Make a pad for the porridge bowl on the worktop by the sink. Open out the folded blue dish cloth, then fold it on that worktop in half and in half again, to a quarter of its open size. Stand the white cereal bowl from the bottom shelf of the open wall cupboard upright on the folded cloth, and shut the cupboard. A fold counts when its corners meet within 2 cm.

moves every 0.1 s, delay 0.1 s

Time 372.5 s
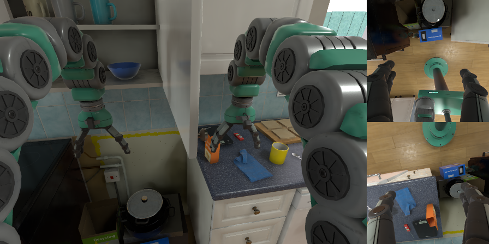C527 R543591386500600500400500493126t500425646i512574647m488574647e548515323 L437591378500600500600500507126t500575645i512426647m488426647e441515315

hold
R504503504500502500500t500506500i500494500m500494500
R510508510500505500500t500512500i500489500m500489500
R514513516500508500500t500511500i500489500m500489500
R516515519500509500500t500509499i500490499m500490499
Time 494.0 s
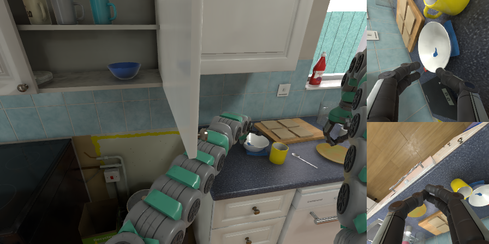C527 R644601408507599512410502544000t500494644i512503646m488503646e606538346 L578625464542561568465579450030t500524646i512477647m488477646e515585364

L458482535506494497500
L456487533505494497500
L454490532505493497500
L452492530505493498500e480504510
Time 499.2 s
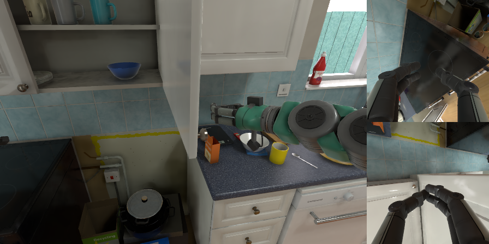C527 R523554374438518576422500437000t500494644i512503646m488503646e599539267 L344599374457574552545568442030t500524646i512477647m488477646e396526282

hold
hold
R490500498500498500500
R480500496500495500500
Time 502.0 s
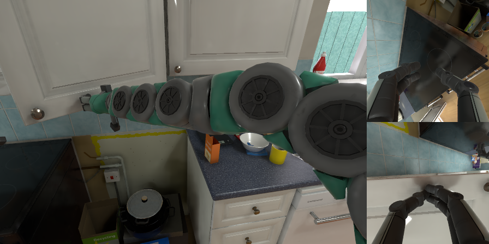C527 R428553394426518565434500425000t500495645i512503646m488503646e527524312 L343599373457574551546567442030t500524646i512477647m488477646e396526281

R476500535500506500500
R478501536501506501500
R482500533501506501500
R485500530501506501500
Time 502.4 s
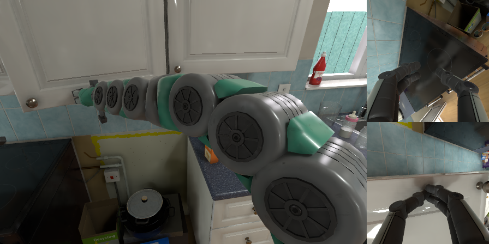C527 R417553408431518570429500430000t500495645i512503646m488503646e509527316 L343599373457574551546567442030t500524646i512477647m488477646e396526281

R490498527500506501500
R491500525500505500500
R492500524501505500500
R493499523501505500500
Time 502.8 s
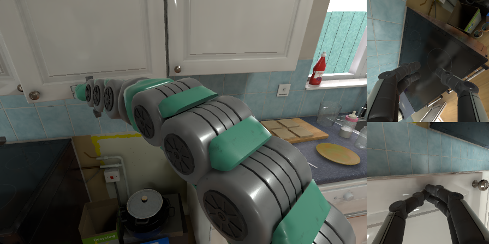C527 R411553420436518575424500435000t500495645i512503646m488503646e495531319 L343599373457574551546567441030t500524646i512477647m488477646e396526281

R493499521500504501500
R493502520500503500500
R495500516
R496500512500501500500
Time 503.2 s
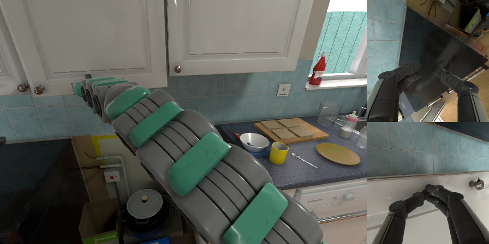C527 R408554428441518579420500440000t500495645i512503646m488503646e487539323 L343599373457574551546567441030t500524646i512477647m488477646e396526281

R498499510500501501500
R498498509
R499501510
R498501510
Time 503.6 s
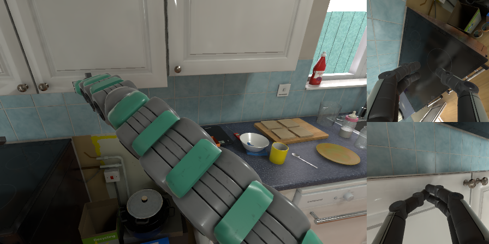C527 R407553433442518580419500442000t500495645i512503646m488503646e486544328 L343599373457574551546567441030t500524646i512477647m488477646e396526281

R498500506
hold
Rt500506497i500493497m500494497
Rt500514493i500487494m500487494
Rt500519489i500483491m500483491
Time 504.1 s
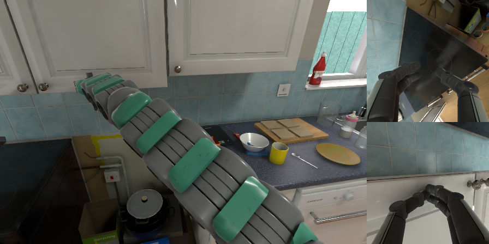C527 R406554435442518580419500441000t500496644i512503646m488503646e487545331 L343599373457574552546567441030t500524646i512477647m488477646e396526281

R501499493t500512492i500491494m500490494
R504499483t500495499i500507499m500507499
R506499470t500480502i500518501m500518501
R510502462t500486503i500510502m500512502
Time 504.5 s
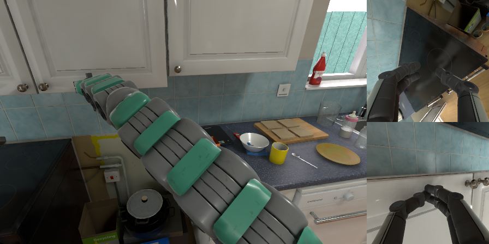C527 R407553432442517580419500441000t500497643i512503645m488503645e486543327 L343599373457574551546567441030t500524646i512477647m488477646e396526281

R514502456500501500500t500492502i500508502
R518507455t500494501i500507501m500507501
R521508456t500490500i500512500m500511500
R521509459t500489500i500513500m500512500 L500500500
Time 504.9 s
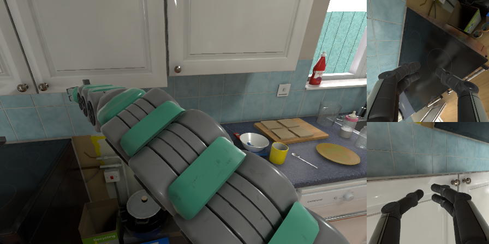C527 R412555416442517580419500441016t500482645i512515647m488516647e489533310 L343599373457574552546567441030t500524646i512477647m488477646e396526281

R518507465m500509500
R514506473t500496500
R508502484
hold
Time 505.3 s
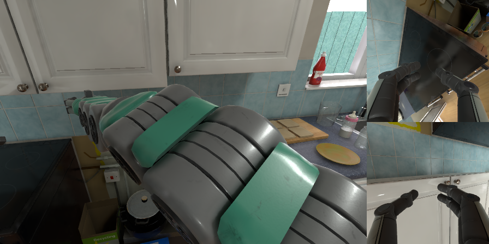C527 R419558401442517580419500442039t500472645i512528647m488527647e495528297 L343599373457574551546567441030t500524646i512477647m488477646e396526281

hold
hold
hold
hold
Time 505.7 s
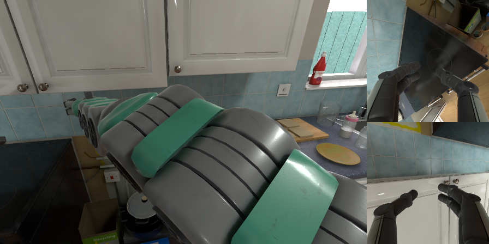C527 R420558399443517580419500442040t500471645i512528647m488528647e496528295 L343599373457574551546567441030t500524646i512477647m488477646e396526281

hold
hold
hold
hold
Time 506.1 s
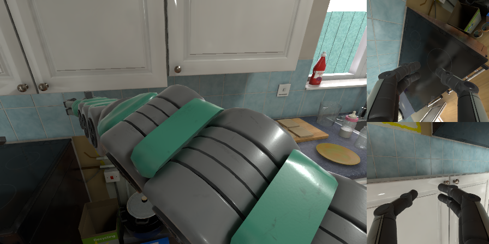C527 R420558399443517580419500442040t500471645i512528647m488528647e496528295 L343599373457574551546567441030t500524646i512477647m488477646e396526281

hold
hold
hold
hold
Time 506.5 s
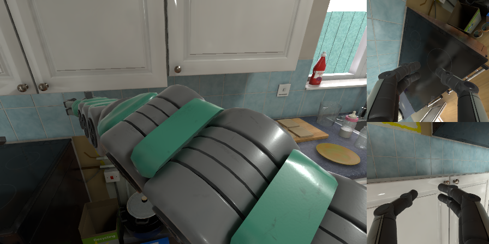C527 R420558400443517580419500442040t500471645i512528647m488528647e496528295 L343599373457574551546567441030t500524646i512477647m488477646e396526281

done
